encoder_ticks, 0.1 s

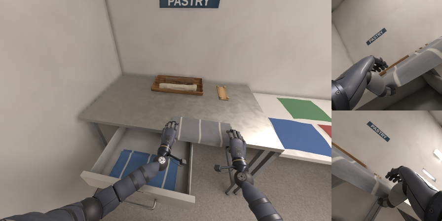R joints 8 24 -24 86 -98 -20 123, 641 -235 864, 85 3 -53, 53 3 85, 66, tips 15 6 124, 21 87 125, 4 88 125, -13 88 121, -27 90 109. L joints 17 14 -44 81 -84 -34 106, 642 63 864, 84 -9 -53, -53 5 -85, 66, tips 15 -6 124, 21 -87 125, 4 -88 125, -12 -88 122, -27 -89 109. Torso joints 729. Base. Head 11 40. Camera 134 16 1450, 75 15 -64, 20 -98 0
2137,2326,1779,3023,936,1816,3449,66,15,6,124,21,87,125,4,88,125,-13,88,121,-27,90,109,2246,2204,1549,2972,1092,1656,3256,66,15,-6,124,21,-87,125,4,-88,125,-12,-88,122,-27,-89,109,729,0,0,2048,2178,2504

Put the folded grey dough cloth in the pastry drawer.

2129,2318,1800,3042,966,1835,3406,66,15,6,124,21,87,125,4,88,125,-13,88,121,-27,89,109,2243,2204,1556,2988,1113,1660,3228,66,15,-6,124,21,-87,125,4,-88,125,-12,-88,122,-27,-90,109,729,0,0,2048,2177,2504
